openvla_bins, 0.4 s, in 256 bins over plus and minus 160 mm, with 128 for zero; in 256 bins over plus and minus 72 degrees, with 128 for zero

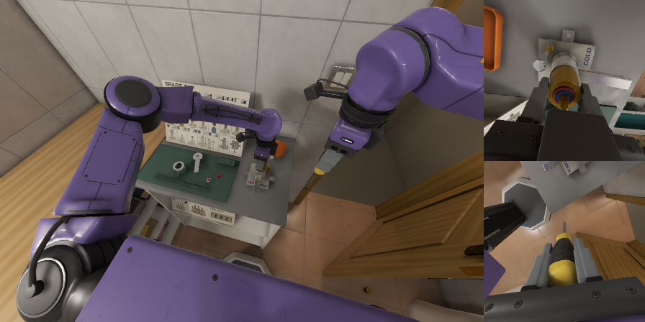R 194 -3 367, 0 58 81, 55 -68 49, 30. L 81 4 660, 0 58 81, -32 77 -55, 45. Base. Head 14 54. Camera 654, 0 -58 -81

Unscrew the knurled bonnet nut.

128 128 128 128 128 128 55 128 128 128 129 75 54 94 128 128 128 128 128
